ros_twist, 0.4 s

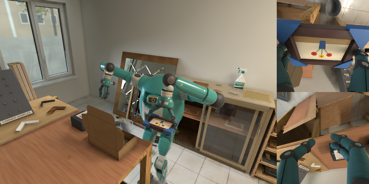R 383 -306 127, 35 -7 -93, 24 97 1, 35, tips 0 -27 146, 12 26 147, -12 26 147. L 483 265 162, 27 3 -96, -9 100 0, 126, tips 0 80 142, 12 -85 139, -12 -83 141. Base. Camera 1152 586 637, -75 -54 -38, -59 81 2

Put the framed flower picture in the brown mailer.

right_twist: {linear: {x: 0.000, y: 0.000, z: 0.000}, angular: {x: 0.00, y: 0.00, z: 0.00}}
right_gripper: {position: 0.035}
right_thumb: {thumb_x: 0.000, thumb_y: 0.000, thumb_z: 0.000}
right_index: {index_x: 0.000, index_y: 0.000, index_z: 0.000}
right_middle: {middle_x: 0.000, middle_y: 0.000, middle_z: 0.000}
left_twist: {linear: {x: 0.000, y: 0.000, z: 0.000}, angular: {x: 0.00, y: 0.00, z: 0.00}}
left_gripper: {position: 0.126}
left_thumb: {thumb_x: 0.000, thumb_y: 0.000, thumb_z: 0.000}
left_index: {index_x: 0.000, index_y: -0.003, index_z: 0.000}
left_middle: {middle_x: 0.000, middle_y: 0.003, middle_z: 0.003}
cmd_vel: {linear: {x: 0.000, y: -0.002}, angular: {z: -0.005}}
